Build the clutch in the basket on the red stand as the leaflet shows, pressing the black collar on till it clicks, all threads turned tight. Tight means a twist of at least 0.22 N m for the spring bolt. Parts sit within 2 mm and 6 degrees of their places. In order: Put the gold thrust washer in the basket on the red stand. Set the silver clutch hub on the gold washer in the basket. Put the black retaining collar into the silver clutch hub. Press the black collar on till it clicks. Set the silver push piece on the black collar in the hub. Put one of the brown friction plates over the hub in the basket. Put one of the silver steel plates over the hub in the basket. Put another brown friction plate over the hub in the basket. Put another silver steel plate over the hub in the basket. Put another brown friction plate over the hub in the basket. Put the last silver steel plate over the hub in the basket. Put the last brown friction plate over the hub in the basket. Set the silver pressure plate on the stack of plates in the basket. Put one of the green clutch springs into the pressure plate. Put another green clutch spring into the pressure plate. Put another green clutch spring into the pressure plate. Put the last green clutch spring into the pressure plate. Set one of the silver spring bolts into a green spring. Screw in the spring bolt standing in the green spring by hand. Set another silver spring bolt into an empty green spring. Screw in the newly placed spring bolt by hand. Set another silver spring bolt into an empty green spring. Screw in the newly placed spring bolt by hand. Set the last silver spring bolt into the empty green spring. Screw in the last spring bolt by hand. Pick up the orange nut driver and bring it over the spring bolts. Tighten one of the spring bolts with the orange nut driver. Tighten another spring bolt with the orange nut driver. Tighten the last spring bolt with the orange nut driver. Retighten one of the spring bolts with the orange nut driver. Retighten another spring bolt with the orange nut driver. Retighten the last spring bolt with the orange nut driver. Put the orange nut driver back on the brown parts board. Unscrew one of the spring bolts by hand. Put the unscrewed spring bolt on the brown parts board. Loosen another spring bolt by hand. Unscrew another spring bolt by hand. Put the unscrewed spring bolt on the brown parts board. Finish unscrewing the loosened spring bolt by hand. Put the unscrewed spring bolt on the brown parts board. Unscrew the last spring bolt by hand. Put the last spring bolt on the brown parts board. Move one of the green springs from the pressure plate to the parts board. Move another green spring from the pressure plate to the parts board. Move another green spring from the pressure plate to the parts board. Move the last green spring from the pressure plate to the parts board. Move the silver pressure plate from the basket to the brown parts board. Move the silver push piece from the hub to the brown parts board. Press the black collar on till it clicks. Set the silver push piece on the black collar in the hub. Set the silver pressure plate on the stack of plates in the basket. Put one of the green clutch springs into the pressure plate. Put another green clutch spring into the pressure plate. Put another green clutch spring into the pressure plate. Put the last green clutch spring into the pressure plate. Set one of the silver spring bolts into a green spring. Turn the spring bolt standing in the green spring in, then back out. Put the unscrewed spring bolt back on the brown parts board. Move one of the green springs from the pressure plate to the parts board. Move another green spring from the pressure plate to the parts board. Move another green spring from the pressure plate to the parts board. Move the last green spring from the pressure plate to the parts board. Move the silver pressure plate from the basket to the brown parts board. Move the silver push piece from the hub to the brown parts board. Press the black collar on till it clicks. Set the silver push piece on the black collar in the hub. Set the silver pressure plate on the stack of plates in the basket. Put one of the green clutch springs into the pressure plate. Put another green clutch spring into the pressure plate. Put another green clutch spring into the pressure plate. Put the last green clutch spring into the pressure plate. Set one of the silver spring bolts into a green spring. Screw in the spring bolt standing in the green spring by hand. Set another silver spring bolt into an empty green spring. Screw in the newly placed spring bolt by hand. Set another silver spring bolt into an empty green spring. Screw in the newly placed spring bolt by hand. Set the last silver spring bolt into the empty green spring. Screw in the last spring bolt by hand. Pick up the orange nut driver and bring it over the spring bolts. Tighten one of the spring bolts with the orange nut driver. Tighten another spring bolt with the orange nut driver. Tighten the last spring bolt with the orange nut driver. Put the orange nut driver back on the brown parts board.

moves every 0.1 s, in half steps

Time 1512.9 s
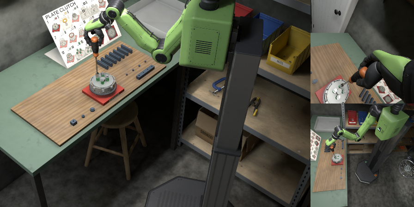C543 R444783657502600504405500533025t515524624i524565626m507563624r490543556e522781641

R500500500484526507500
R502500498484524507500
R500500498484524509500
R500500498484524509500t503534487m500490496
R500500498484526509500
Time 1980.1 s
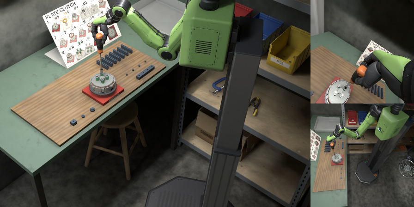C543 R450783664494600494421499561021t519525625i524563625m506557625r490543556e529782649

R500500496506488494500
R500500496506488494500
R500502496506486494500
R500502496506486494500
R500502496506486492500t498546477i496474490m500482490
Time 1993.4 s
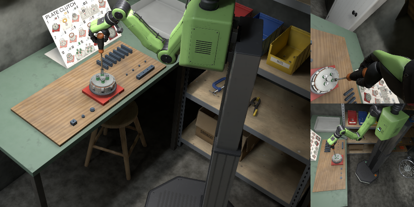C543 R450783663501595532400500503022t515526625i524564626m506563625r490543556e528783643

R502496502
R502492502
R502490502
R502488500
R502490500
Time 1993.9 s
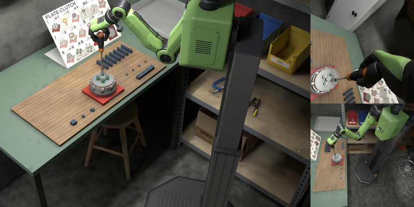C543 R450781663501595532400500503022t514526625i524564626m506563625r490543556e527783644

R500492500
R500494502
hold
Rt503520494m500491496
hold
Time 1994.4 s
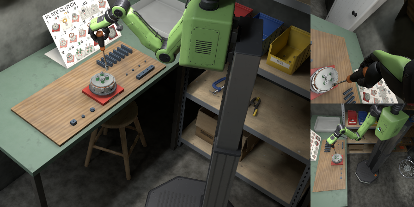C543 R450780663502595532400501503022t512527624i524564626m506564625r490543556e526782644

hold
hold
Rt504521494i498488496
hold
hold
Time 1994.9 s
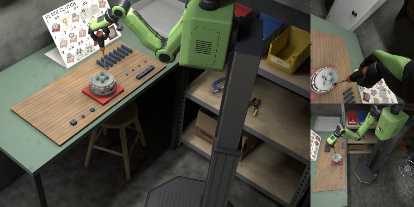C543 R450780663502595532400501503022t513526624i524564626m506564625r490543556e526782644

R502494498500500502500
R506490496498502504500
R514494491496506506500
R520498491494508508500
R521500489495508510500t504521494
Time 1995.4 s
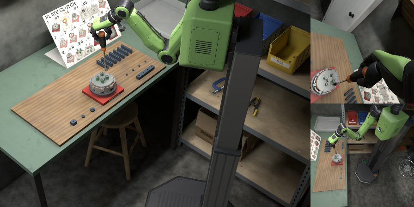C543 R453779662498596529400496507022t513526624i524564626m506564625r490543556e529783644

R521498489495508510500
R521500489494508508500
R519500489494508508500
R518498491494506508500
R516498491496506506500
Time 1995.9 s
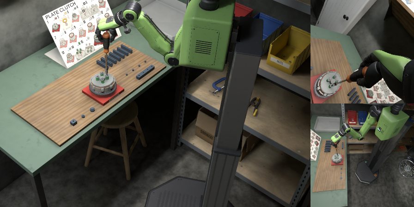C543 R458779659492596525402488514022t514526624i524564626m506564625r490543556e536786643

hold
Rt505521493
R500500498500500500500
hold
hold
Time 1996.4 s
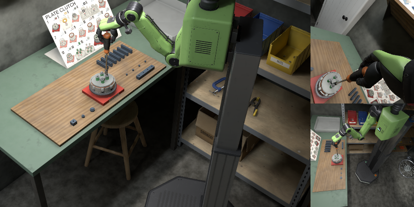C543 R458779658491597524402487514023t516526624i524565626m506563625r490543556e537787642

R500498500
hold
hold
R502500500
R504502502500502500500t502521494m500493498
R506504502
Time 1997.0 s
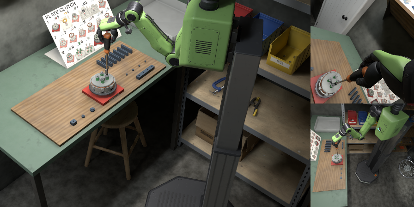C543 R459779659492597524402488515023t516526624i524565626m507563625r490543556e538787643

R504502502
hold
R500500500
hold
hold
hold
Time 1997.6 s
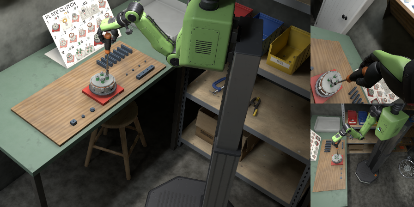C543 R459780659492597524402488515023t516526624i524565626m507563625r490543556e539787643

R500500502
R500502502
R502504502500502500500
R504506500
R506506500
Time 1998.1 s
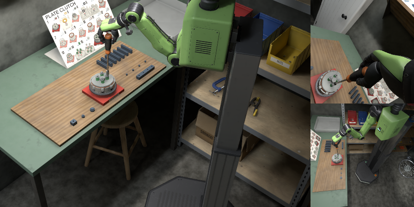C543 R460781659492597524402488516023t516526624i524565626m507563625r490543556e540787643

R506506498
hold
hold
hold
R498500500500500500500
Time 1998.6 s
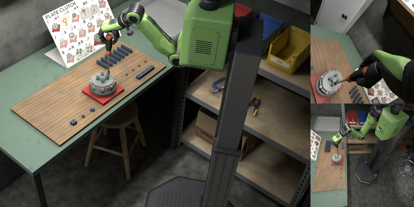C543 R460781659492597524402487516023t516526624i524565626m507563625r490543556e541787643

R500500500
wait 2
R500498500
R498494500
R496494500
R494496500
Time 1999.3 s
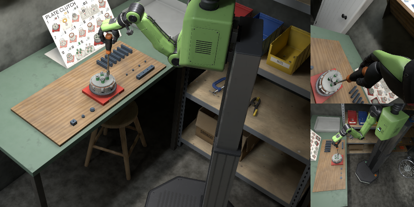C543 R460781659492597524402487516023t516526624i524565626m507563625r490543556e540787643

R496502500
R498506500
hold
hold
Rt502521494m499492497
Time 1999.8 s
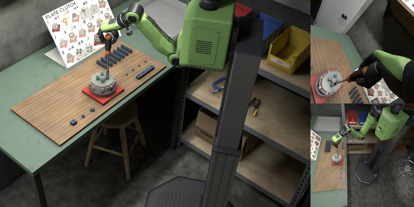C543 R459781659491597524402487516023t515526624i524565626m506563625r490543556e540787643

hold
hold
R498500500496504500500
R498500500494508500500
R498500500490510501500
R498500500490512501500
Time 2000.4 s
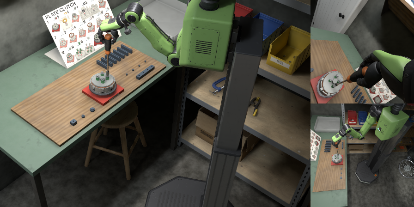C543 R459781659493598520403488522022t515526624i524565626m506563625r490543556e539787644

R496500502488514503500
R496500502488516503500
R498500500488516503500
R498500500488516503500
R498500500488516503500
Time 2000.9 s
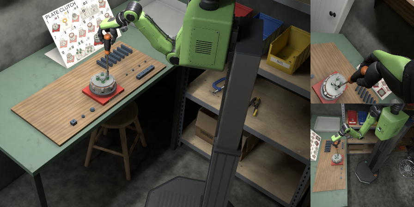C543 R459781659493599510407489536022t515526624i524565626m506563625r490543556e538786645

R498502500488514503500
R498502500488514503500
R498502500488516505500
R498502500488516505500
R498502500488514505500
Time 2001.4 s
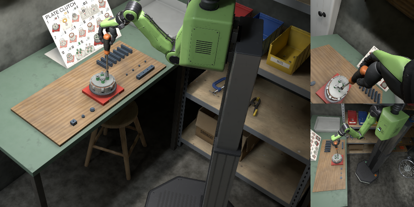C543 R458781659490600502414491549022t514526624i524565626m506563625r490543556e538786646

R498500498488514505500
R498500498488514507500
R498502500488514507500
R498500500490514507500
R500498500488514507500
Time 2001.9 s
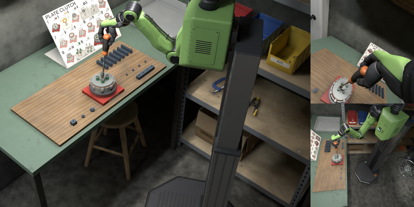C543 R458782659485599494421492561022t515526624i524564626m506563625r490543556e539786646

R500498500488516509500t504521494i498487496
R500500500488514509500
R500500500490514509500
R500500500490514509500
R500500500490514509500
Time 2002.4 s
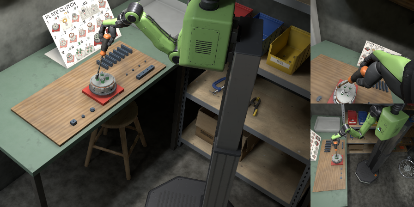C543 R457782659477596487430493571022t515526624i524565626m506563625r490543556e541786647

R500500500490512507500
R500498498492508506500
R500498498496504504500
hold
hold
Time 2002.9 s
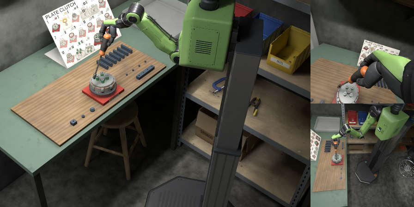C543 R457782659472595484434493575022t515526624i524565626m506563625r490543556e543787647

hold
hold
R500498500502496500500
R498494498506492498500
R494490498510488497500
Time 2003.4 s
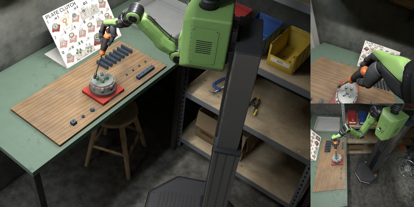C543 R457781659474596486432492573022t515526624i524565626m506563625r490543556e542787647

R492490496512484495500
R492490496514480493500
R492490496516480493500
R492490496514480493500
R492492496514482493500
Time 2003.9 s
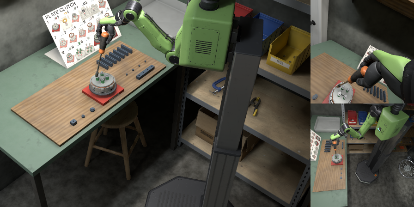C543 R455779659481598495420488559022t515526624i524565626m506563625r490543556e538786646

R490494497514480493500
R490496497514480493500
R490496495512480491500
R490498495512480491500
R490498495512480491500
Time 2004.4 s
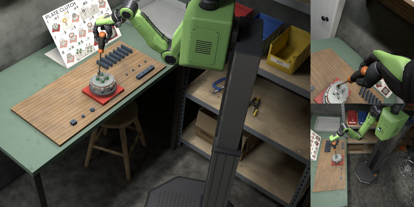C543 R453778658489599504410488543022t515526624i524565626m506563625r490543556e533785644

R490500497511480489500
R490502497511482489500
R490502497509482489500
R492502496508484492500
R494502496506488494500
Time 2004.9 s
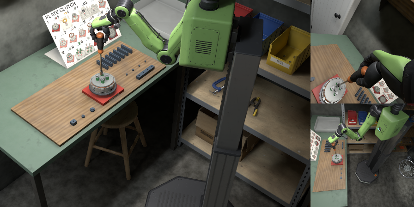C543 R451779658496599512404493527022t515526624i524565626m506563625r490543556e528783642

hold
hold
hold
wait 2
R500502500502496500500t503519495i497487496m500493497
R502506502506494500500t503518495
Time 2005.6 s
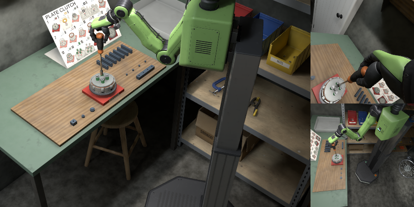C543 R450779658497599513403494525023t515526624i524565626m506563625r490543556e527783642

R502512502506494500500t503517495i498488496m500494497
R500518502504494500500t503517496
R500524500t503516496i498489497m500495498
R500526500t502516496
R500520500
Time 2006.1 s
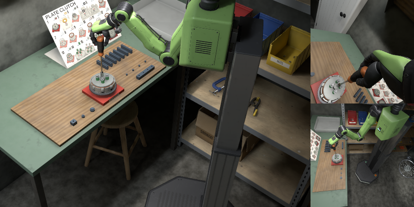C543 R451784658497599516402493521023t516525625i523565626m506563625r490543556e531785641

R500512500
hold
hold
R500504500
hold
hold
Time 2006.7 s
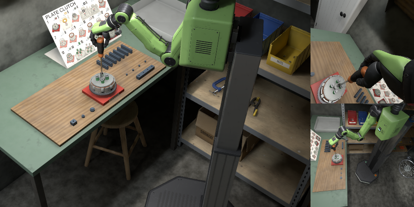C543 R450785658496599516402493521023t516526624i523565626m506563625r490543556e532785641

R502504500498504500500
R500504500494508500500
R500504502492512500500
R500504502490514501500
R500504502488516503500t501515497m500496499
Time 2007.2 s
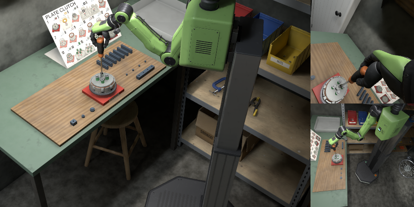C543 R450785658496599510405493530023t516526624i523565626m506563625r490543556e532785642

R502504502488518503500
R502504504488518503500
R502504504488516503500
R500504502488516505500
R500504502488516505500
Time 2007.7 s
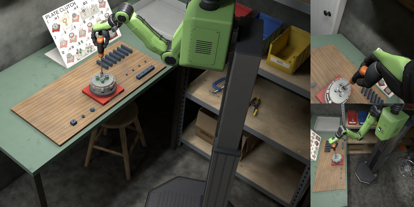C543 R451785659493600501411493544023t514525625i523564626m506563625r490543556e532785643

R502504502488516505500
R502504502488516505500
R502504500488516505500
R500504502488516507500
R500504502488516507500
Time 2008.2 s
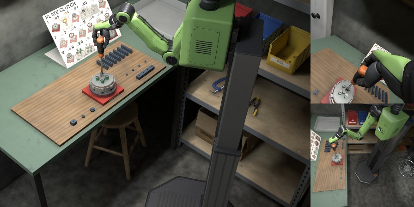C543 R451785659488599493418494557023t515525625i523564626m506563625r490543556e534785644

R500504502488516507500
R502504502488516507500
R502504502488516507500
R502504502488516509500
R500504502488516509500
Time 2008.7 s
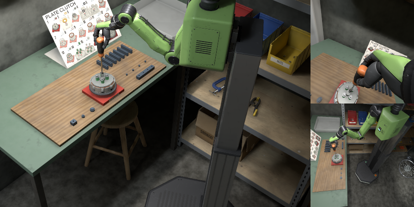C543 R451786659480597486427495568023t515525625i523564626m506563625r490543556e537786645

R500504502490514509500
R502504502490514509500t503516496i499490497
R502504500489514511500
R502504500489514511500
R502502502490512509500
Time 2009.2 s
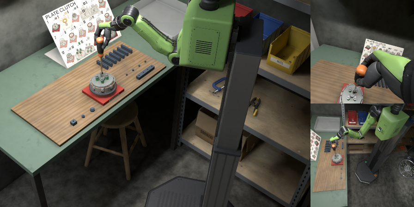C543 R451786659470593481436496577023t515525625i523564626m507563625r490543556e540787645

R500502502492510508500
hold
R500502500498502502500
hold
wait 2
R498502500502498498500t502518495i499489496
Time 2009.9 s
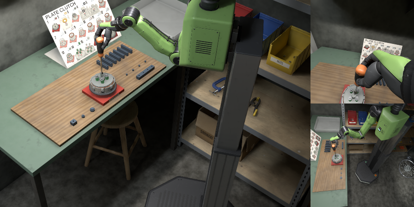C543 R451786659467592479439496579023t515525625i523564626m507563625r490543556e542787646

R498500502504496494500m499495498
R496500502506494492500t502519495
R496500502505492490500t502518495
R496500502506492492500
R498498500506492492500
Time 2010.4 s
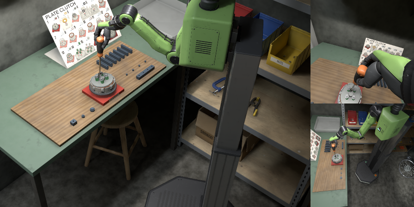C543 R451786660475595482435497576023t515526625i524564625m506563625r490543556e538786646

R502490498
R504482496
R502474496
R504472496
R514478495500502500500
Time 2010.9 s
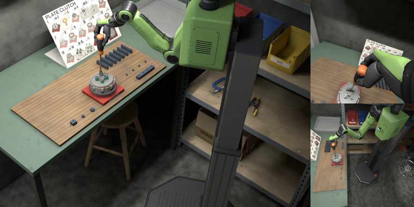C543 R451782659477596483433497574023t515526625i524564625m506563625r490543556e535785646

R524486497500504500500
R528494498500504500500
R524498499
R514500499500502500500
hold
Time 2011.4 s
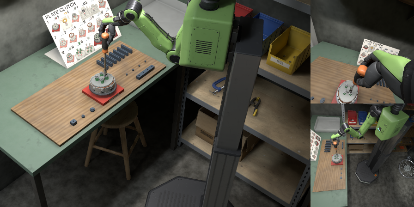C543 R457780659476596483435497576023t515526625i524564625m506563625r490543556e538785647

R500500498
hold
hold
hold
hold
R498500500500498498500
